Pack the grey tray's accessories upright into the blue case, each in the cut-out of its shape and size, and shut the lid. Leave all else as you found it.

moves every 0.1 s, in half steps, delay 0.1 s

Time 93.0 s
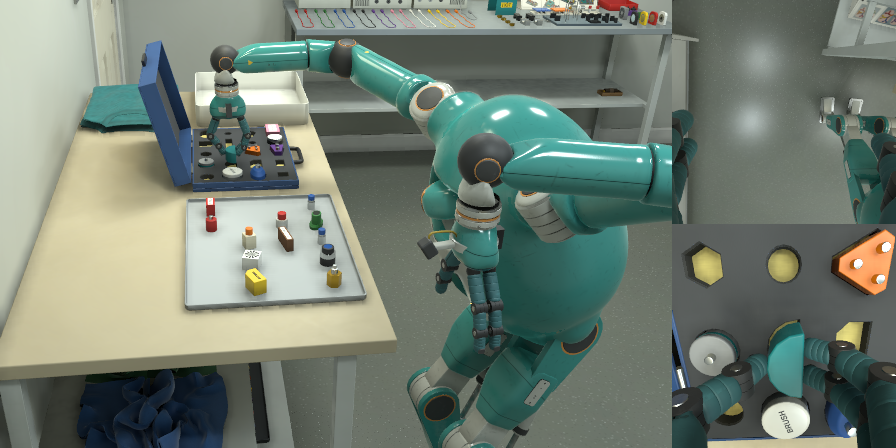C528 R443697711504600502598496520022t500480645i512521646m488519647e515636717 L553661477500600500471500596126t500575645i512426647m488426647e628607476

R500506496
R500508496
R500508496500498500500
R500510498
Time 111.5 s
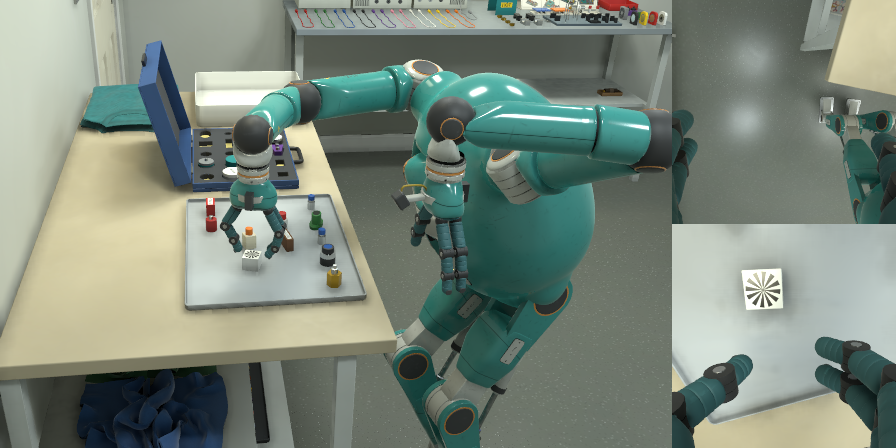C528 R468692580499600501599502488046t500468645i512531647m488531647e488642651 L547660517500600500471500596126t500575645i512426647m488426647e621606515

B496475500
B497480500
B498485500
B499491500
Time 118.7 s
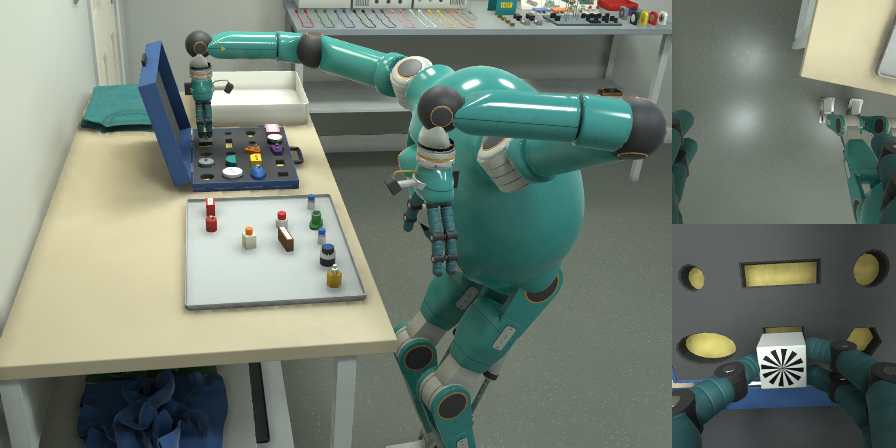C528 R422697744503600502516501401029t500475645i512522646m488522646e494642753 L545661526500600500471500596126t500575645i512426647m488426647e620606525

hold
R500500500t500509497m500494499
R500504500
R500508500
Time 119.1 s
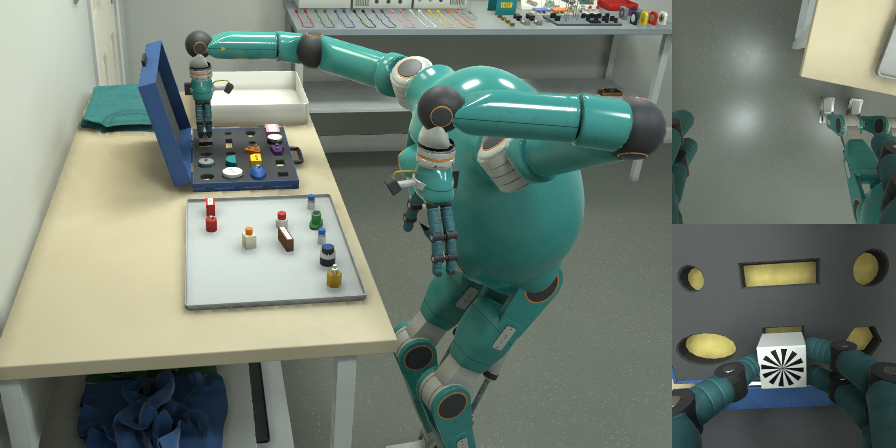C528 R421697744503600502515501401029t500475645i512522646m488522647e494642753 L545661526500600500471500596126t500575645i512426647m488426647e620606525

R502510498
R502510498
R500510500
R500510500
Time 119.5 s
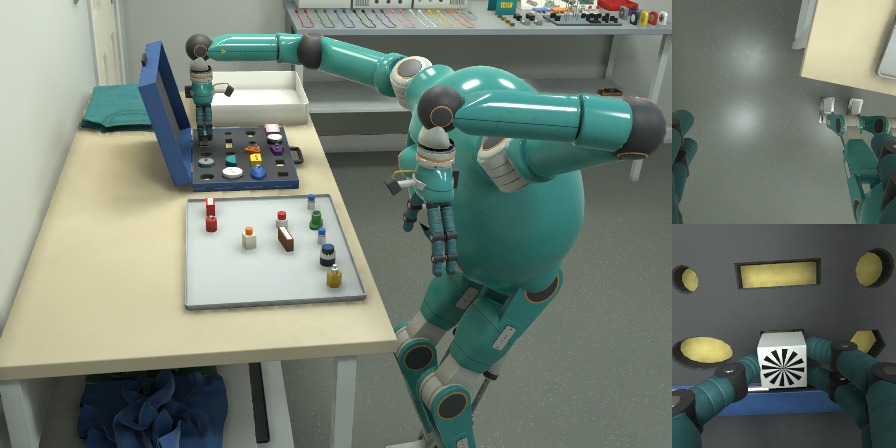C528 R422699744503600502515501401029t500476645i512522646m488522647e494643753 L545661526500600500471500596126t500575645i512426647m488426647e620606525

R500510500
R500510500
R500510500
R500510500
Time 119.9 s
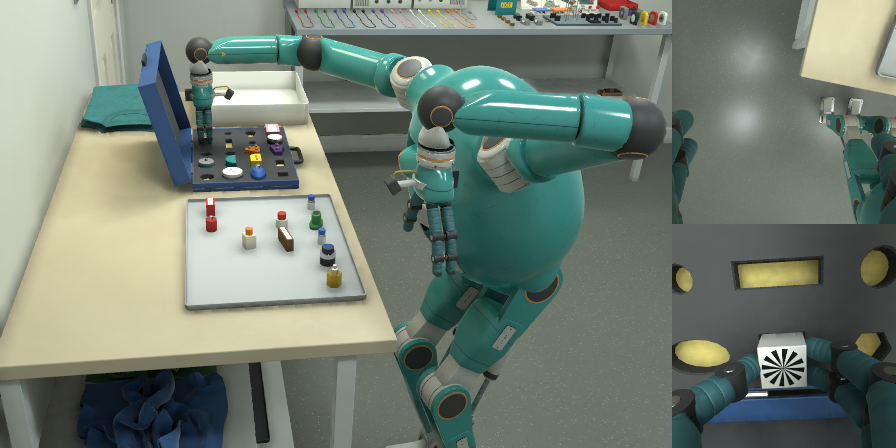C528 R422701744503600502515501401029t500476645i512522646m488522647e494644754 L545661526500600500471500596126t500575645i512426647m488426647e620606525

R500510500
R500508500
hold
hold
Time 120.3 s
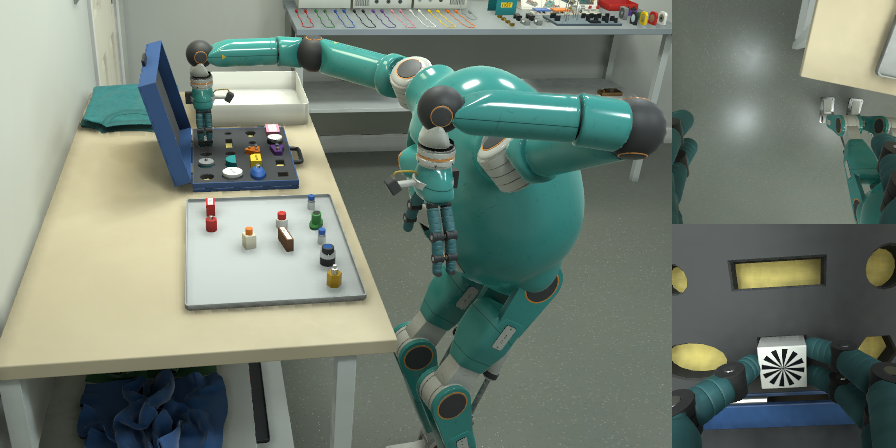C528 R422703744503600502515501401029t500476645i512522646m488522647e494644754 L545661526500600500471500596126t500575645i512426647m488426647e620606525

Rt500504499i500497499m500497499
Rt500501500i500499500m500500501
R500500500t500499500i500502500m500502500
Rt500498500i500503500m500503500
Rt500496500i500504500m500505500
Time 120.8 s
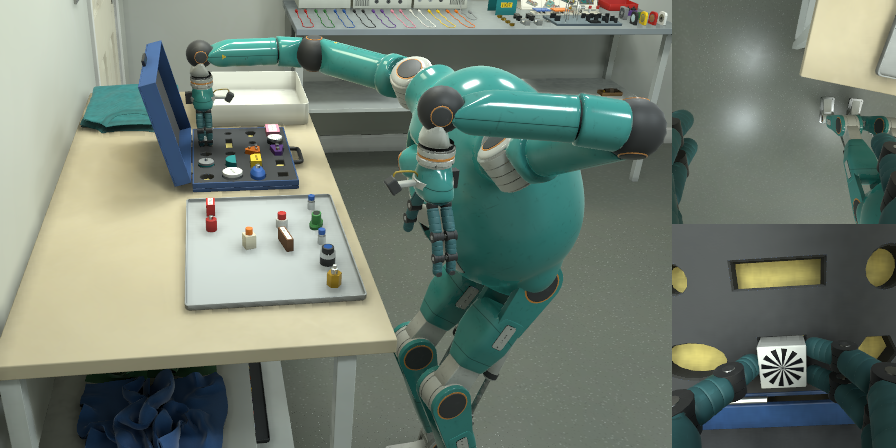C528 R422703744503600502515501401031t500474645i512523647m488523647e494644754 L545661526500600500471500596126t500575645i512426647m488426647e620606525

Ri500504500
Rt500498500m500504500
Rm500504500
hold
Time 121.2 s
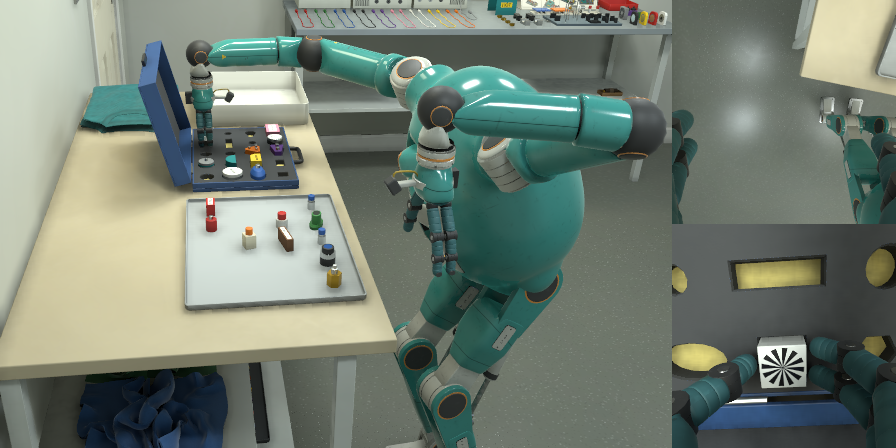C528 R422703744503600502515501401039t500471645i512528647m488527647e494644754 L545661526500600500471500596126t500575645i512426647m488426647e620606525

hold
R500492500
R500476500
R507460485i500501500
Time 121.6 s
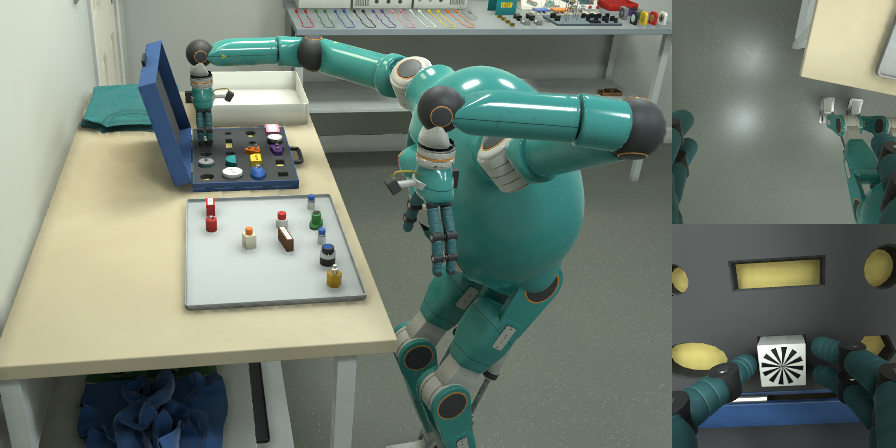C528 R422701744503600502516501401041t500471645i512528647m488529647e494643754 L545661526500600500471500596126t500575645i512426647m488426647e620606525

R523448458500498500500
R539454429500492500500m500499500
R552474406500488500500t500499500
R561492394500482500500
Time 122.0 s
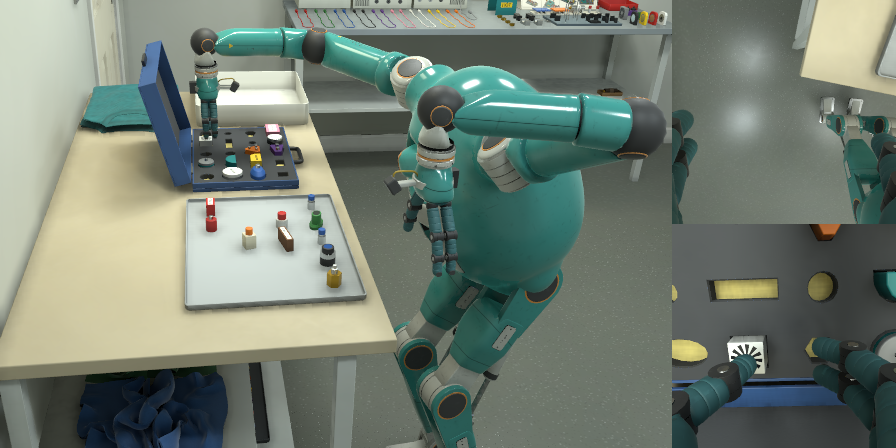C528 R429692730502600503520502402041t500471645i512529647m488529647e497639757 L545661526500600500471500596126t500575645i512426647m488426647e620606525

R563498388498476498500e502492502
R563500388498474498500e493494492
R563500388498474498500
R563500388498472500500
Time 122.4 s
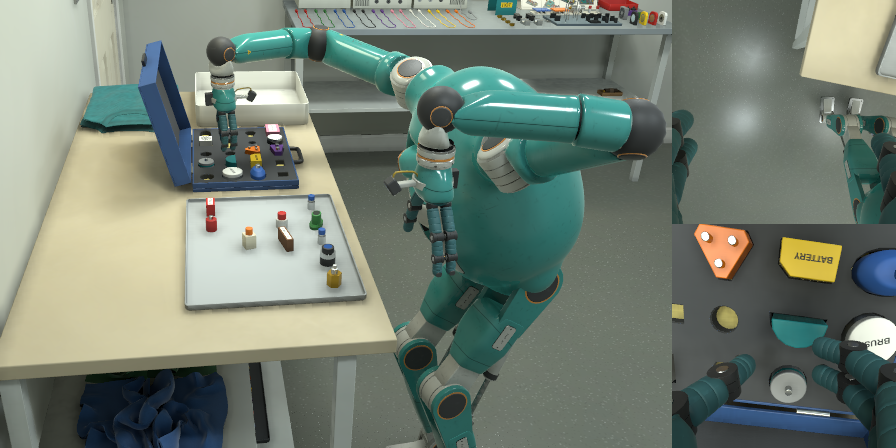C528 R443691707501600503538502407042t500470645i512529647m488529647e496638756 L545660526500600500471500596126t500575645i512426647m488426647e620606525

R563502388498472498500
R563500388498474498500
R563500388498474498500
R563500388498472500500
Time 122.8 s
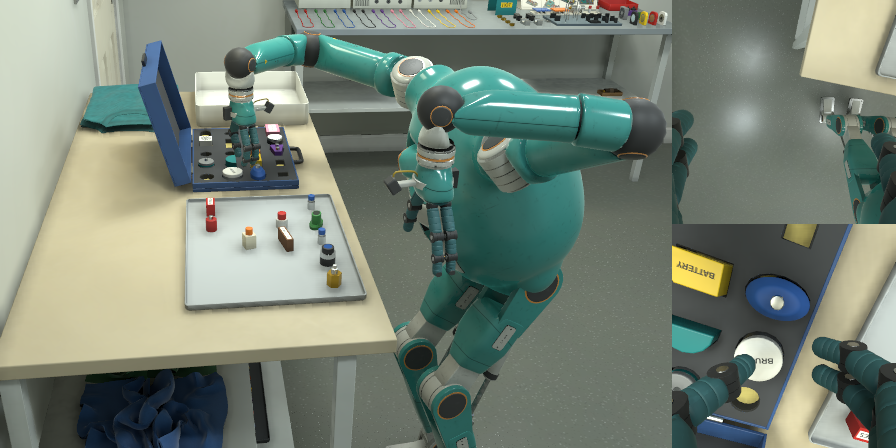C528 R455692685501600502554501416042t500470645i512529647m488529647e492640750 L545661526500600500471500596126t500575645i512426647m488426647e620607525

R563500388498472500500
R563500390500474498500e459508421
R563500390500474498500
R563500388498472500500
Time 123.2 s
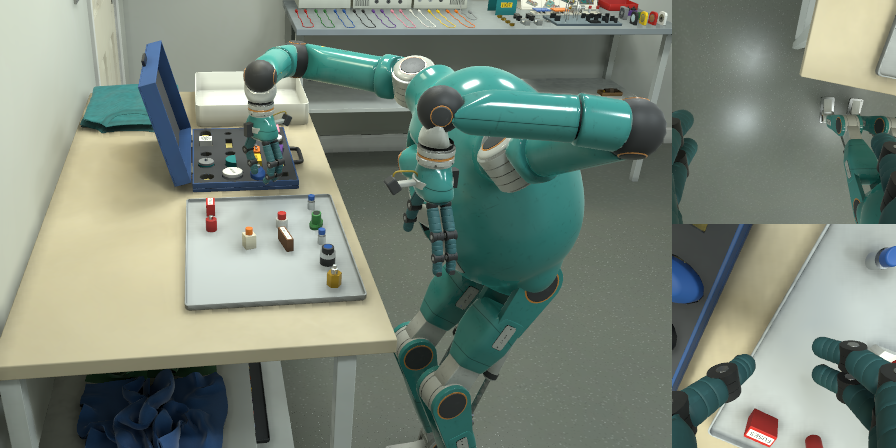C528 R470692658501600502571501430042t500470645i512529647m488529647e481644730 L545660526500600500471500596126t500575645i512426647m488426647e620606525

R563502390498472500500
R563500390498472500500
R563500390498474500500
R563500388498474500500
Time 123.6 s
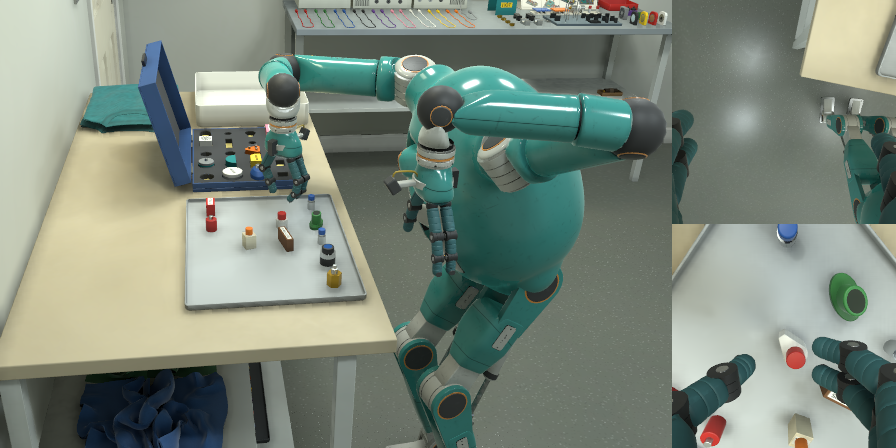C528 R483692635500600502584501446042t500470645i512529647m488529647e476646707 L545661526500600500471500596126t500575645i512426647m488426647e620606525

R561498388498474500500
R561500390498474500500
R561500392498478500500
R558500402498484500500
